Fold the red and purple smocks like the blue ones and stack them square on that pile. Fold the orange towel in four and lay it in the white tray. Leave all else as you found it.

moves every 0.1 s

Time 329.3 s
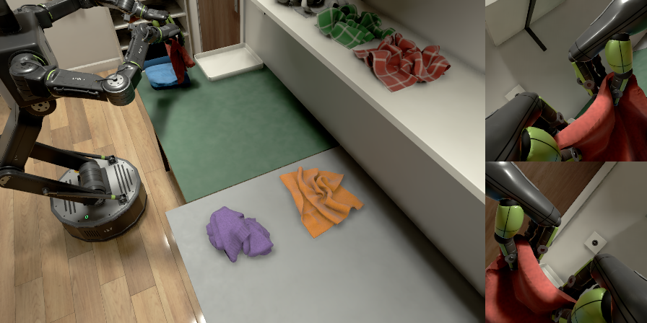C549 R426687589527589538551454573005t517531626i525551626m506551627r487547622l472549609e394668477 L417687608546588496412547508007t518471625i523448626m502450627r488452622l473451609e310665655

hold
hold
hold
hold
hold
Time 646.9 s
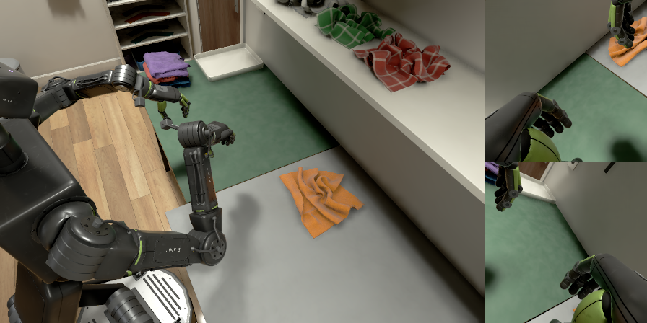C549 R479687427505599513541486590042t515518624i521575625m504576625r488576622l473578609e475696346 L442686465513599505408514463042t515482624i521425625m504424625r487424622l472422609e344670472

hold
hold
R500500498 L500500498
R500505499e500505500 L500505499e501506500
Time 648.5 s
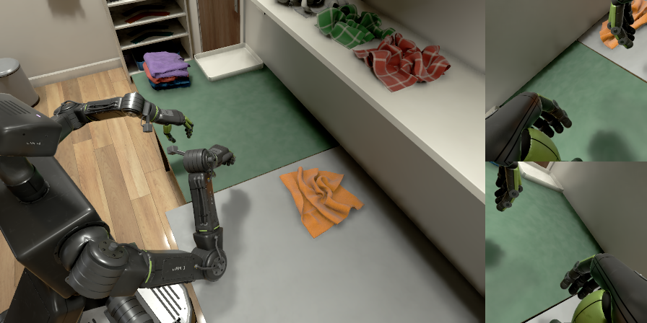C549 R478713427505599513541486590042t515518624i521575625m504576625r488576622l473578609e475722345 L442713465513599505408514463042t515482624i521425625m504424625r487424622l472422609e344696472

hold
L500499499
hold
hold
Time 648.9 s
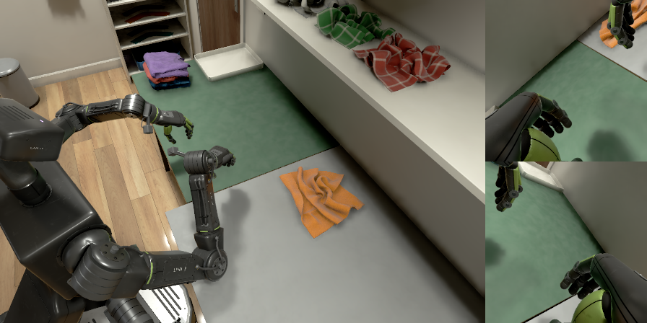C549 R479714427505599513541486590042t515518624i521575625m504576625r488576622l473578609e475723346 L442714465513599505408514463042t515482624i521425625m504424625r487424622l472422609e345697472

hold
R507500493t500497500i500503500m500503500r500503500l500503500
R515500487500499500500
R525500481t500498500
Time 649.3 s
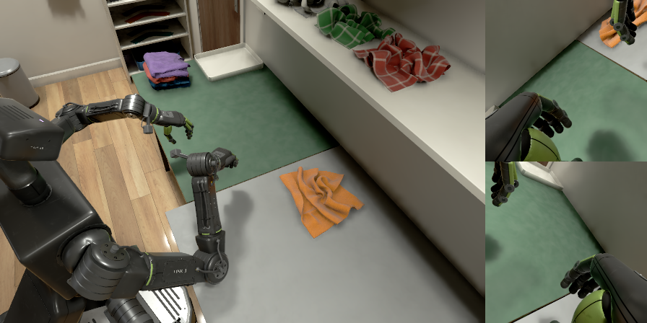C549 R482714425505599512541486590046t515516624i521577625m504578625r488578622l473580609e477723343 L442714465513599505408514463042t515482624i521425625m504424625r487424622l472422609e345697472

R531500477500498500500
R534501476499498500500
R535502477499498501500
R535503478499498501500
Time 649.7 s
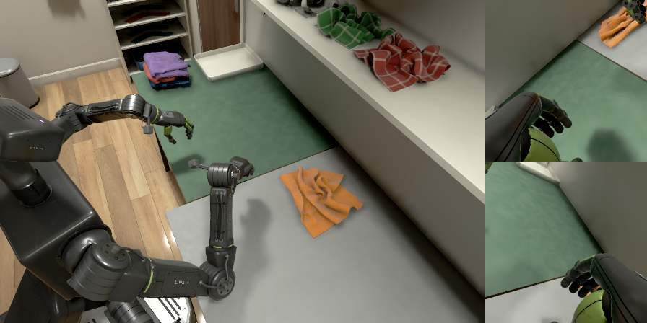C549 R496715415504599512538488592048t515516624i521578625m504579625r488578622l473581609e481722333 L443714465513599505408514463042t515482624i521425625m504424625r487424622l472422609e344697472

R534504478499498500500
R534504479499497500500
R535504481499497500500 L499499499
R535504482499497500500
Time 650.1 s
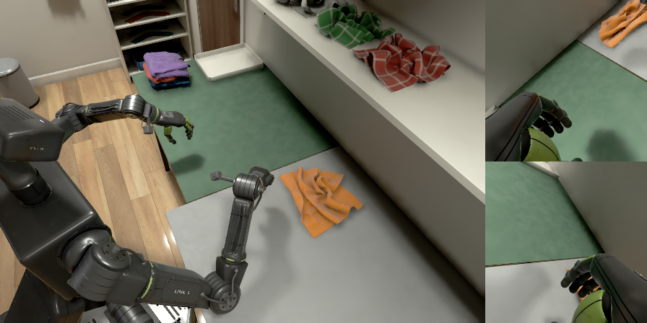C549 R512717406504599510534489593048t515516624i521578625m504579625r488578622l473581609e485720324 L443714465513599505408514463042t515482624i521425625m504424625r487424622l472422609e344697472

R534505482499497500500
R534505483499497500500
R535506484499498500500
R535506485499498500500
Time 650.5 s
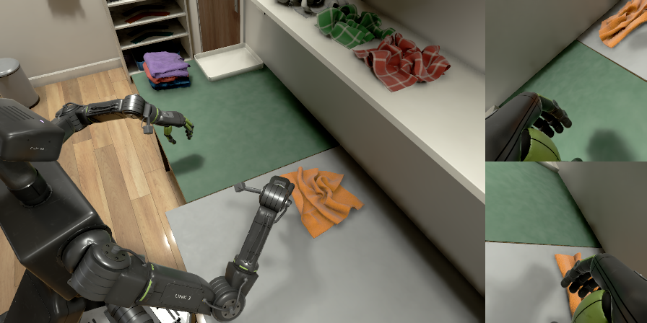C549 R528720399503600509530491595048t515516624i521578625m504579625r488578622l473581609e488716319 L443714465513599505408514463042t515482624i521425625m504424625r487424622l472422609e344697472

R534507486499497500500
R535509486499496500500
R535511487499496500500
R535512489498496500500
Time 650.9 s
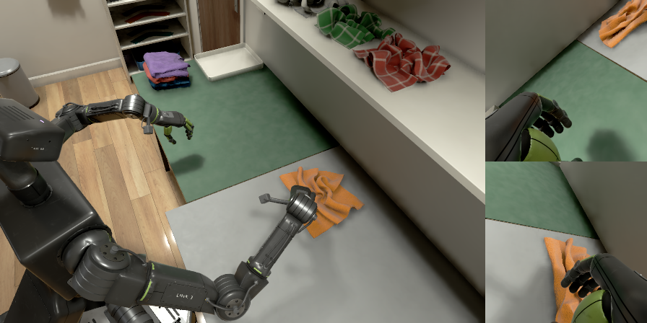C549 R544725393501600507524493597048t515516624i521578625m504579625r488578622l473581609e491711319 L443714465513599505408514463042t515482624i521425625m504424625r487424622l472422609e344697472

R534513490498496500500
R532513492498497499500
R527511493499497499500
R520508495499497500500
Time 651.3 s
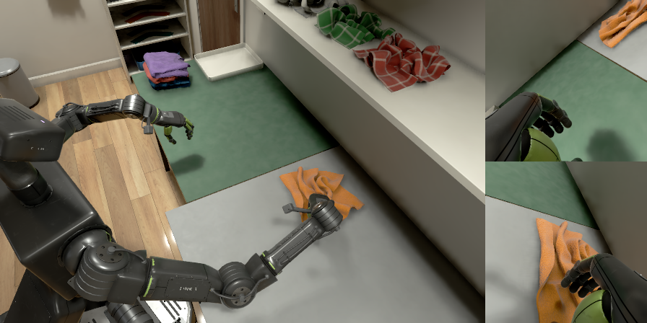C549 R558731389500600504519496598048t515516624i521578625m504579625r488578622l473581609e495703324 L443714465513599505408514463042t515482624i521425625m504424625r487424622l472422609e344697472

R513505497
R506502498
hold
hold
hold
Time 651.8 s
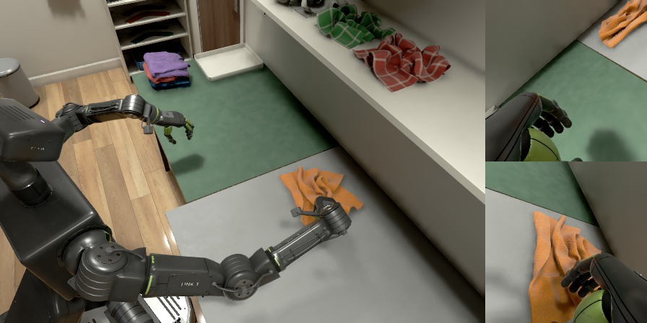C549 R562732388500600504518496598048t515516624i521578625m504579625r488578622l473581609e497700327 L443714465513599505408514463042t515482624i521425625m504424625r487424622l472422609e344697472

hold
hold
R498498500
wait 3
R499502501
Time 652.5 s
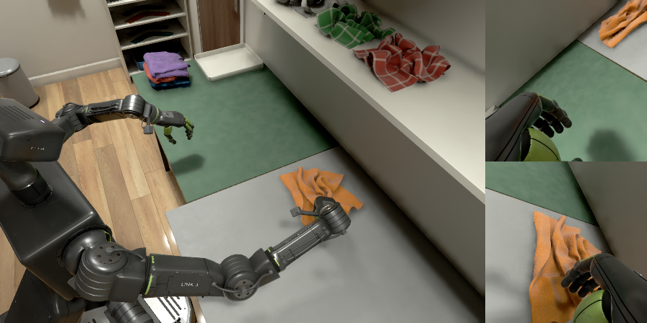C549 R562732389500600504518496598048t515516624i521578625m504579625r488578622l473581609e497700327 L443714465513599505408514463042t515482624i521425625m504424625r487424622l472422609e344697472

R500506502499500500500
R500511503
R501514504499500500500
R500516503
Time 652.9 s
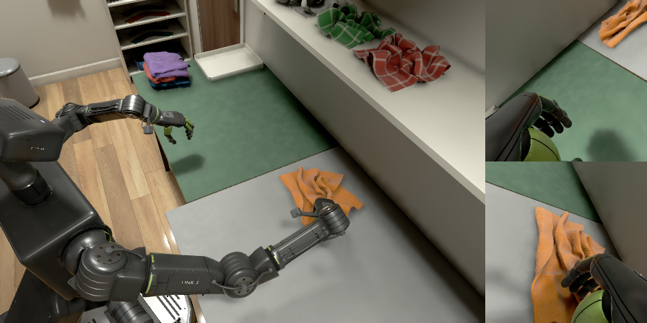C549 R562737390500600502518498598048t515516624i521578625m504579625r488578622l473581609e496700329 L443714465513599505408514463042t515482624i521425625m504424625r487424622l472422609e344697472

R500515502
R500514501
R499512501
R499508500
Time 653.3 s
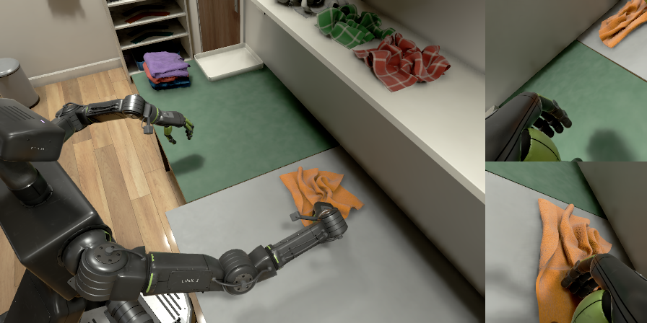C549 R563744391500600502518498598048t515516624i521578625m504579625r488578622l473581609e496701331 L443714465513599505408514463042t515482624i521425625m504424625r487424622l472422609e344697472

R499505500
R499502500
hold
R499502499
hold
